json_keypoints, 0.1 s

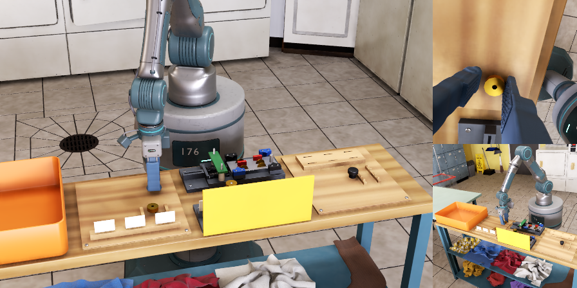R 465 -132 819, -7 0 -100, -100 0 7, 34. Base. Camera 1927 -116 1725, -87 9 -48, 10 99 0
{"arm": {"points": [473.4, -132.3, 938.8, 492.0, -132.0, 817.1, 437.7, -131.8, 821.0]}, "base": [0.0, 0.0, 0.000]}

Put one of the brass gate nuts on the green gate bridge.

{"arm": {"points": [473.2, -131.7, 938.6, 474.9, -131.4, 818.2, 454.5, -131.4, 819.7]}, "base": [-0.1, 0.2, 0.000]}
